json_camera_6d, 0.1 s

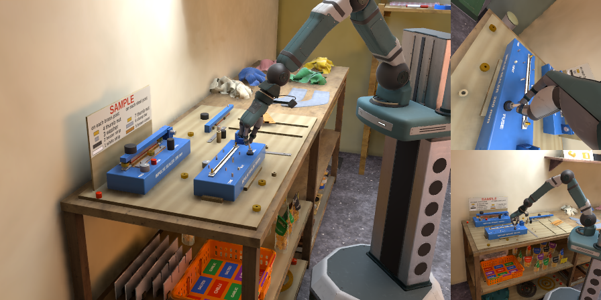R 76 -30 1649, -11 81 57, -73 32 -60, 0, tips 15 38 124, 16 55 125, 6 45 65. Base. Camera 701, 1 -93 -37
{"arm": {"position": [0.076, -0.030, 1.649], "rotation": [0.673, 0.481, -0.562, -0.732, 0.325, -0.599], "gripper": 0.000, "thumb": [0.015, 0.038, 0.124], "index": [0.016, 0.055, 0.125], "middle": [0.006, 0.045, 0.065]}, "base": [0.000, 0.000, 0.000]}

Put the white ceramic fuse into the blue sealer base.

{"arm": {"position": [0.078, -0.029, 1.648], "rotation": [0.688, 0.510, -0.517, -0.704, 0.293, -0.647], "gripper": 0.000, "thumb": [0.016, 0.043, 0.123], "index": [0.017, 0.050, 0.123], "middle": [0.006, 0.045, 0.065]}, "base": [0.000, 0.000, 0.000]}
